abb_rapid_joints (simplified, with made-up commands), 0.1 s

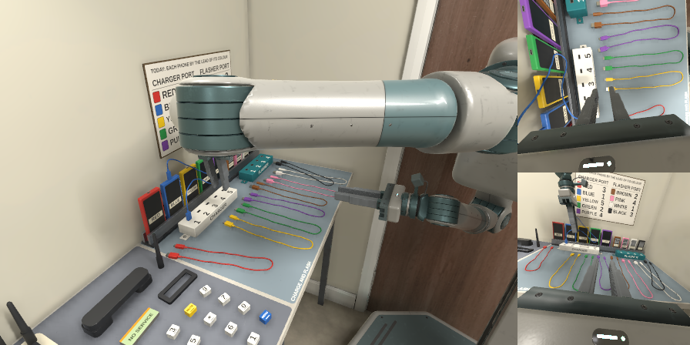R joints -4 5 -78 123 -73 -67 -124, 372 133 113, 96 27 -10, 28 -96 1, 26. L joints 97 59 -108 94 -80 68 -36, 632 380 140, 9 -20 -98, -93 -37 0, 27. Torso joints 724. Base. Camera 7 814 569, 64 -61 -46, -69 -72 -1
T_ROB_R: MoveAbsJ [-3.7,4.8,-77.5,123.4,-72.9,-66.8,-123.8], v10, fine, tool0;
T_ROB_R: g_MoveTo 25.6;
T_ROB_L: MoveAbsJ [97.3,59.0,-107.6,94.4,-79.9,67.7,-36.0], v10, fine, tool0;
T_ROB_L: g_MoveTo 26.7;
Set_torso [724.1];
Set_base [0.0,0.0,0.0];

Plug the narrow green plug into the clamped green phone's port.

T_ROB_R: MoveAbsJ [-3.7,4.8,-77.5,123.4,-72.9,-66.8,-123.9], v10, fine, tool0;
T_ROB_L: MoveAbsJ [98.2,52.1,-108.4,92.8,-82.4,75.0,-51.3], v300, fine, tool0;
Set_base [0.0,-0.1,0.0];
